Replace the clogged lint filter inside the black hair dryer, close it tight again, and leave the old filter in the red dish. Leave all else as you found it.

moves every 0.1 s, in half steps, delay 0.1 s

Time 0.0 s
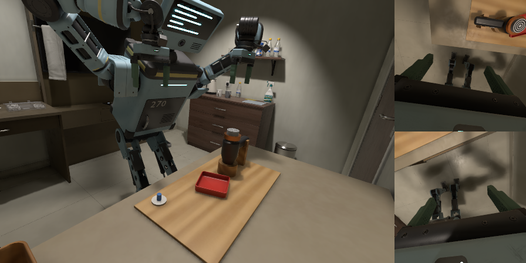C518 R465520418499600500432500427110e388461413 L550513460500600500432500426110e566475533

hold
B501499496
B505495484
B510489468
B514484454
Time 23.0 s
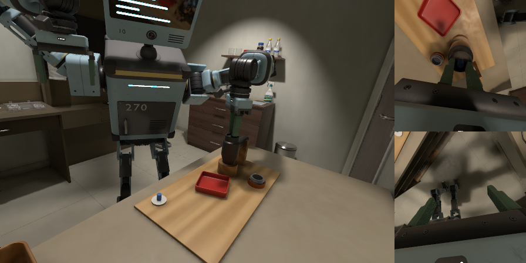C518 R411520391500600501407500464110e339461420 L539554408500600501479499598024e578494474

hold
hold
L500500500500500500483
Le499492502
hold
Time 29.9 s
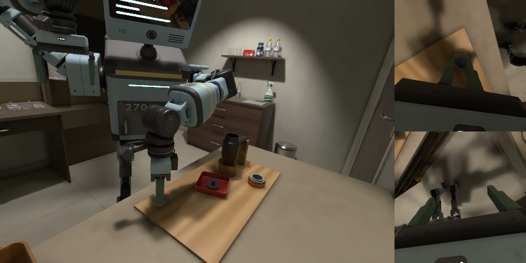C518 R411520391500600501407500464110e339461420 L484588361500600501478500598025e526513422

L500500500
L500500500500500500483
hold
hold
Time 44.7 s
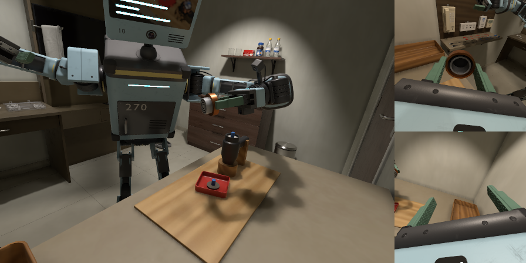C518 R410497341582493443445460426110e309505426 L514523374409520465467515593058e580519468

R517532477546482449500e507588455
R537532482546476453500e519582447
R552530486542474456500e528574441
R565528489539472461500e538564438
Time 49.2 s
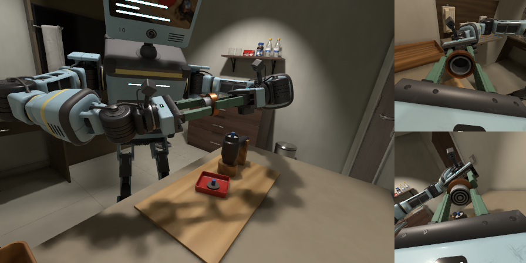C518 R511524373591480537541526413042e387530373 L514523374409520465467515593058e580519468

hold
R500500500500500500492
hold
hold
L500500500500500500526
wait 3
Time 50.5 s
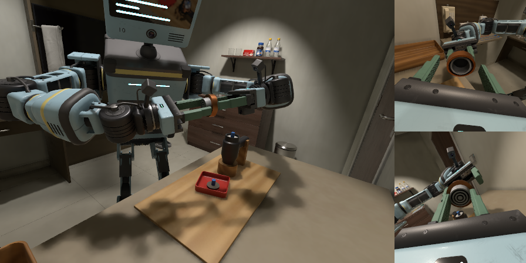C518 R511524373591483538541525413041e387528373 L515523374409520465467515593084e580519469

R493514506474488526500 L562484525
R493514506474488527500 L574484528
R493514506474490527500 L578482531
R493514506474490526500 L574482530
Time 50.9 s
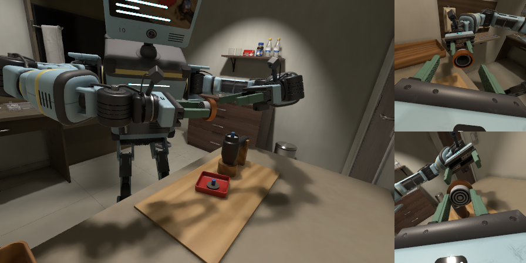C518 R510527374588507547545517412041e389513373 L528520379409520465467515593084e582518475

R493512504474488526500 L560486526
R492512502474488526500 L546490519498500501500
R491514504474490526500 L532492512
R491514504474490526500e528442522 L518496506
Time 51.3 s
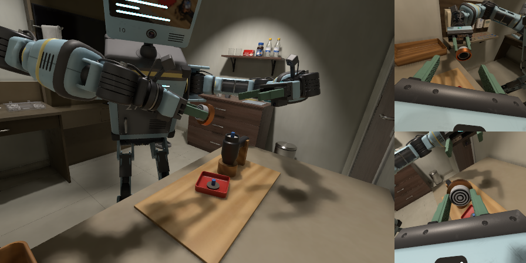C518 R508530375580534550550509414041e393499375 L542517385409520464467515593084e584518480

R490512503474488526500e531444525 L507498502
R490512503476488525500e534448526
R490508503476490525500e534452526
R490514503474490527500e534462526
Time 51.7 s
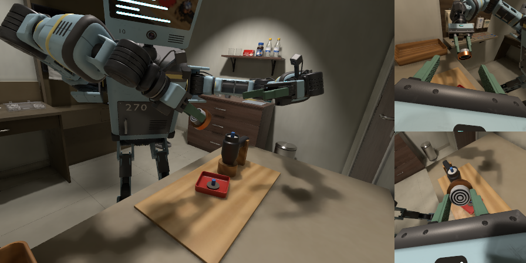C518 R506533376567557547556503417041e399487380 L544516386409520464467515593084e584518480

R490512501474488526500e531470523
R490510501474488526500e530478519
R490510501474488526500e529484517
R488510501474488526500e529486517
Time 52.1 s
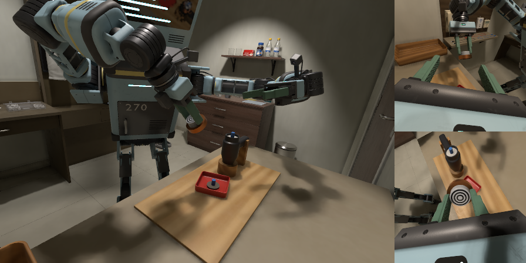C518 R504536376550578539563499423041e406480385 L544516386409520464467515593084e584518480

R487510499476490525500e529488517
R489510499474490526500e532488519
R489508499474488526500e532492519
R489508499476488525500e532494519
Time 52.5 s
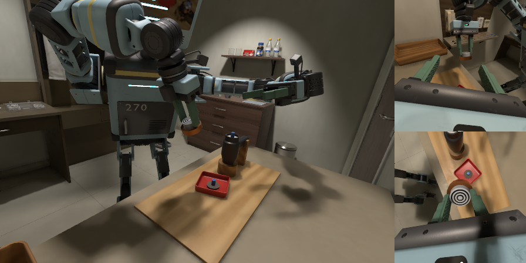C518 R501538376530592526570497429041e413478389 L544516386409520464467515593084e584518480

R489508499474490526500e529496517
R489506497474490526500e532496519
R487506497474488527500e533494522
R491504498480492520500e523496517
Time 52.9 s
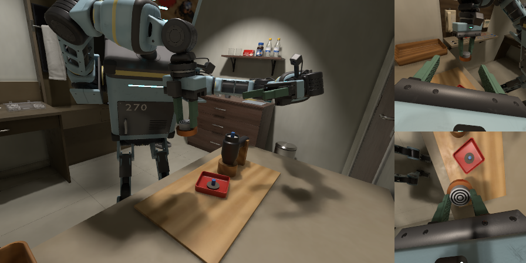C518 R498539375509599509577498436041e419477393 L544516386409520464467515593084e584518480

R496502499490496509500
R498502501
hold
hold
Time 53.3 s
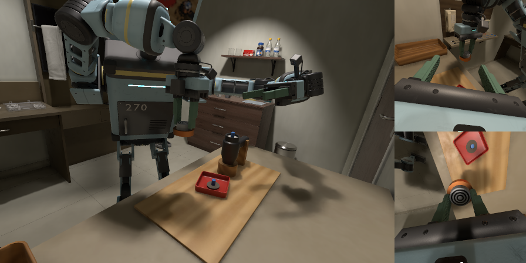C518 R497540375500600499579500439041e423476395 L544516385409520464467515593084e584518480

hold
R500500500 B500500504
B500500515
B500500531
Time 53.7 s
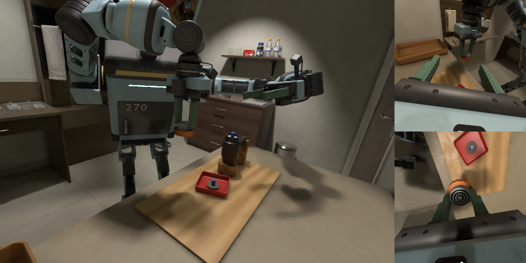C518 R498540376500600500580500440041e423476395 L545516386409520464466515593084e584518481

B500500547
B500500558
B500500565
B500500567
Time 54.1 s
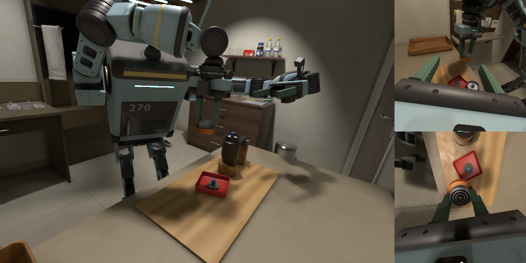C518 R516540386500600500588500453041e436476394 L560516404416520450453515587084e585518500

B500500565
B500500559
B500500547
B500500534
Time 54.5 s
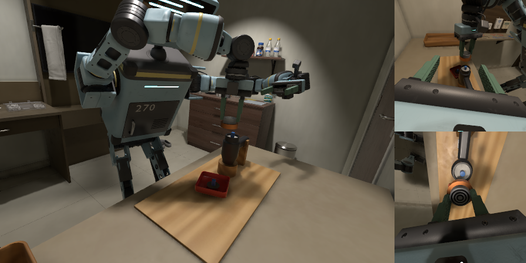C518 R535540403500600500595500470041e457476395 L575516429426520435437515576084e581518528

B500500517
hold
hold
hold
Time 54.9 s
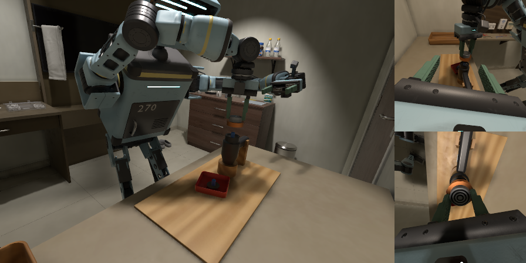C518 R539540407500600500597500475041e463476397 L578516435430520432434515573084e579518538

hold
R500502500
R498514501
R496526499
R498528499
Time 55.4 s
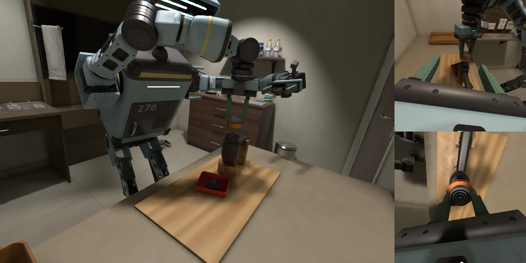C518 R539542407500600500597500474041e463477396 L578516435429520432434515573084e579518538

R500520500
R500510500
R500504500
hold
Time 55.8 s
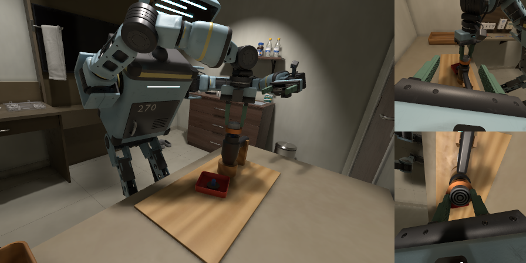C518 R538546407500600500597500475041e463478395 L578516435429520432434515573084e579518538

hold
hold
R501504502
R501508502
R498510501
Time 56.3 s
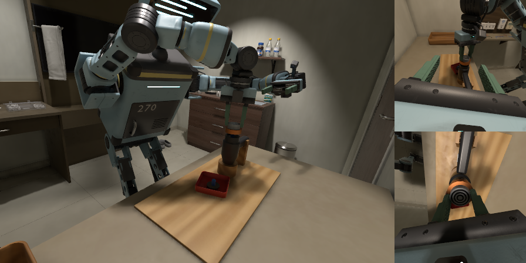C518 R539546407500600500597500474041e463478395 L578516435429520432434515573084e579518538

R500510500
R500508500
R500508500
R500510500
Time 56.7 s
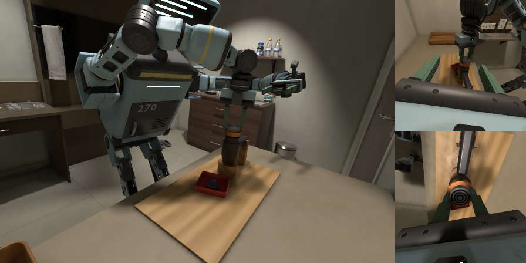C518 R538549408500600500597500474041e464479395 L578516435429520432434515573084e579518538

R500510500
R499510498
R499510498
R499510498
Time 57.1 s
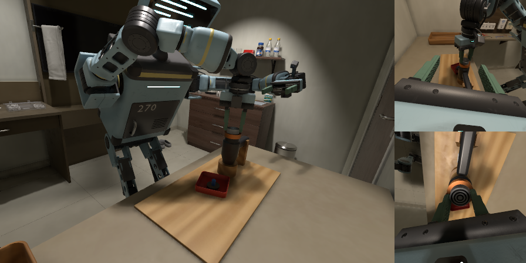C518 R538551407500600500597500474041e464479395 L578516435429520432434515573084e579518538

R500508500
R500506500
hold
hold
R500504500500500500533
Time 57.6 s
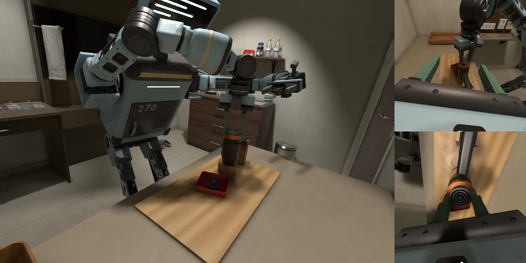C518 R538552407500600500597500474041e464480394 L578516435429520432434515573084e579518538

hold
hold
hold
hold
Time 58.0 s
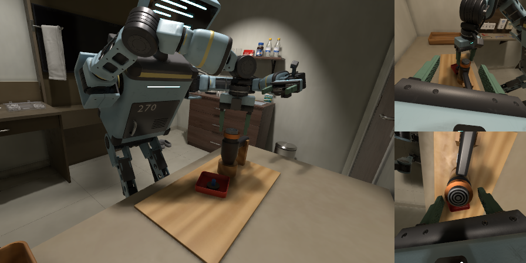C518 R538553407500600500597500474074e464480394 L578516435429520432434515573084e579518538

hold
R500500500500476500500
R500500500498432501500
R500502500498402501500
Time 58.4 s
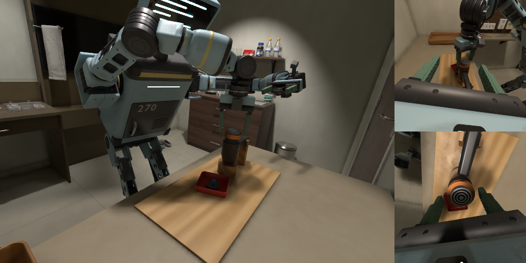C518 R538553407500600499600500498074e464482393 L578516435429520432434515573084e579518538

R500502500498392501500
R501504502499390502500
R501502502499392502500e501518489
R502502499500394500500
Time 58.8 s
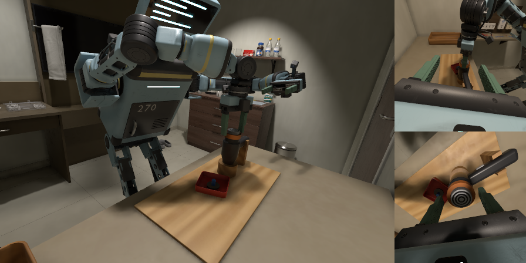C518 R538553407500600500577500564074e464486390 L578516435429520432434515573084e579518538

R500504500500392500500
R500504500498390501500
R500502500498390501500
R500502500498392501500e500516492
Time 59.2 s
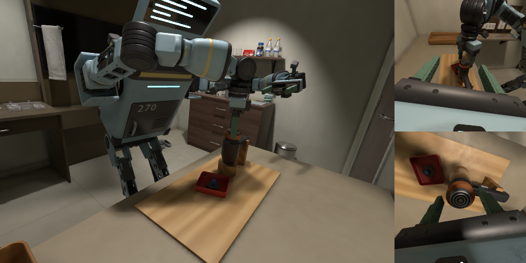C518 R538554407500600500505500600074e464490387 L578516435429520432434515573084e579518538

R500502500498392501500
R500502500499392502500
R500504500499392502500
R500504500498390501500e503514495
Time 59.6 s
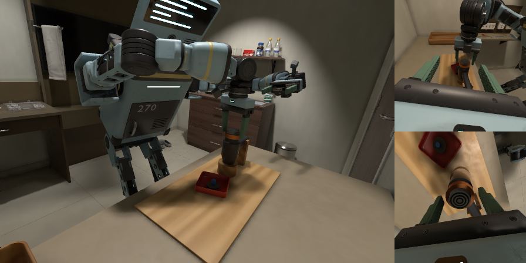C518 R538554407500600500430500572074e465494385 L578516435429520432434515573084e579518538

R500502500500392500500
R500502500500392500500
R500504500498392501500
R500502500498392501500e504510499
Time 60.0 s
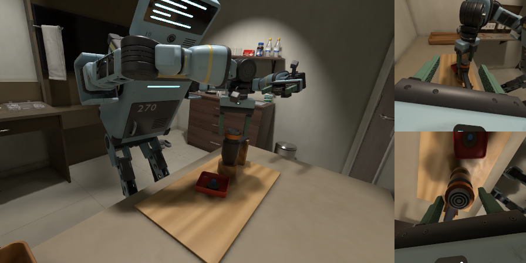C518 R538555407500600501400500498074e465498384 L578516435429520432434515573084e579518538

R500502500499392502500
R500502500498392501500
R501504502498390501500
R500504500498392501500e499506498
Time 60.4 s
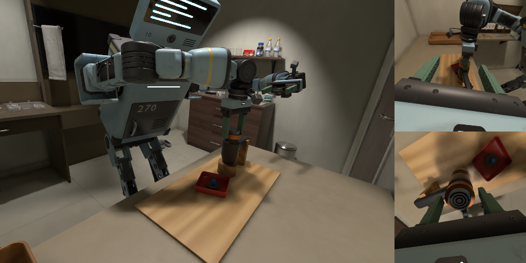C518 R538555407500600500433500425074e465501384 L578516435429520432434515573084e579518538

R500502500498390501500
R500500500498416501500
R500502500501460502500
hold
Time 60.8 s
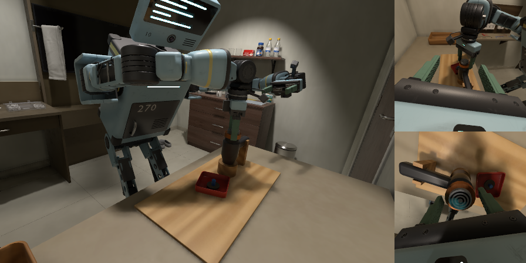C518 R538556407500600500495500400074e465502383 L578516435429520432434515573084e579518538

R500500500
R500500500500500500460
R500500500500500500460
R500500500500502500460
